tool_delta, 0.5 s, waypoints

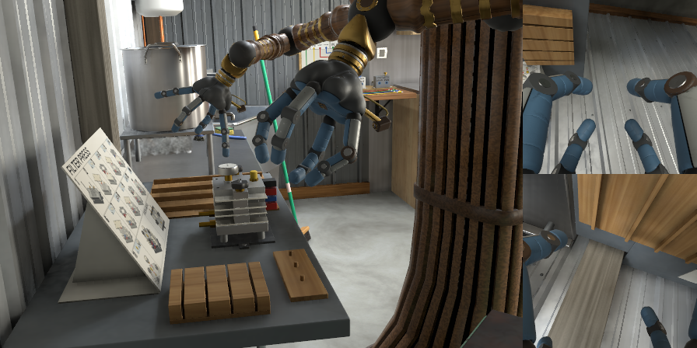R -240 285 1686, -64 77 0, -27 -22 -94, 150, tips 0 -85 179, 146 0 157, 0 85 179, -146 0 157. L 34 205 836, -53 77 -35, 79 30 -53, 70, tips 0 45 179, 45 0 178, 0 -45 179, -45 0 178. Base. Camera 484, -1 25 97, 100 4 0

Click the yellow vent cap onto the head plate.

done
